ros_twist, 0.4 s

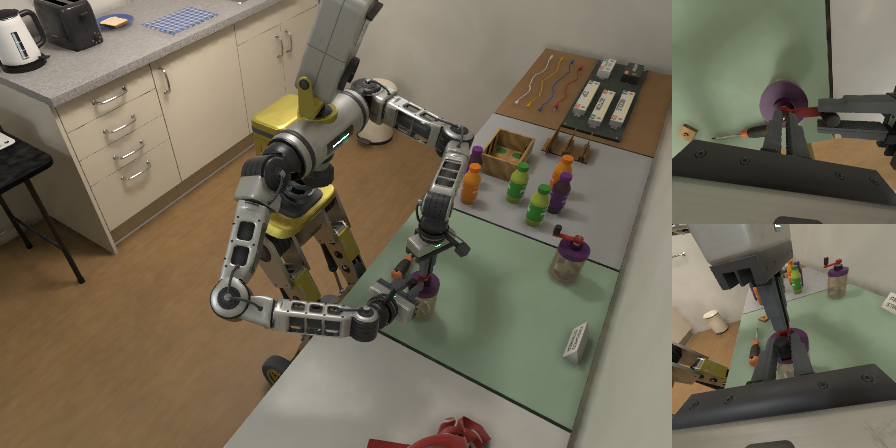R 420 -139 161, 11 96 -24, 99 -11 0, 20. L 425 -83 165, 0 0 -100, -42 -91 0, 8. Base. Camera 701 -888 1079, -41 61 -68, 83 56 0

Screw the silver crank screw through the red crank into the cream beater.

right_twist: {linear: {x: 0.000, y: 0.000, z: 0.000}, angular: {x: 0.00, y: 0.00, z: 0.00}}
right_gripper: {position: 0.020}
left_twist: {linear: {x: 0.001, y: 0.000, z: 0.000}, angular: {x: 0.00, y: 0.00, z: -2.14}}
left_gripper: {position: 0.000}
cmd_vel: {linear: {x: 0.000, y: 0.000}, angular: {z: 0.000}}
